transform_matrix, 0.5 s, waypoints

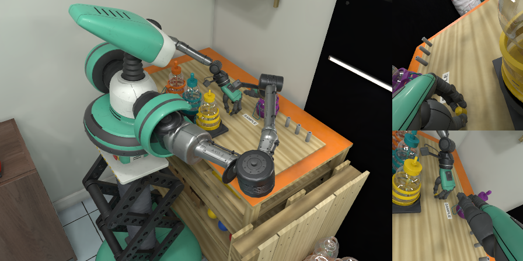R 412 -203 1097, 0 0 -100, 64 77 0, 30, tips 55 104 75, 27 143 97, 4 153 102, -17 145 98, -40 123 86. L 510 34 896, 0 0 -100, -34 94 0, 8, tips 15 -34 124, 24 -56 126, 6 -59 126, -9 -40 62, -20 -39 56. Base. Camera -330 -858 1848, 44 61 -66, 82 -57 2
right matrix: -0.769 0.639 0.004 0.412 0.639 0.769 0.003 -0.203 -0.001 0.005 -1.000 1.097; gripper: 0.030; thumb: 0.055 0.104 0.075; index: 0.027 0.143 0.097; middle: 0.004 0.153 0.102; ring: -0.017 0.145 0.098; little: -0.040 0.123 0.086
left matrix: -0.942 -0.336 0.004 0.510 -0.336 0.942 -0.002 0.034 -0.003 -0.003 -1.000 0.896; gripper: 0.008; thumb: 0.015 -0.034 0.124; index: 0.024 -0.056 0.126; middle: 0.006 -0.059 0.126; ring: -0.009 -0.040 0.062; little: -0.020 -0.039 0.056
base: 0.000 0.000 0.000

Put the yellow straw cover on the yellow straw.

right thumb: 0.056 0.104 0.075; ring: -0.018 0.145 0.097
left matrix: -0.942 -0.335 0.002 0.477 -0.335 0.942 -0.001 0.031 -0.002 -0.001 -1.000 0.991; gripper: 0.000; thumb: 0.016 -0.042 0.121; index: 0.023 -0.052 0.124; middle: 0.006 -0.054 0.124; ring: -0.010 -0.041 0.057; little: -0.021 -0.040 0.052
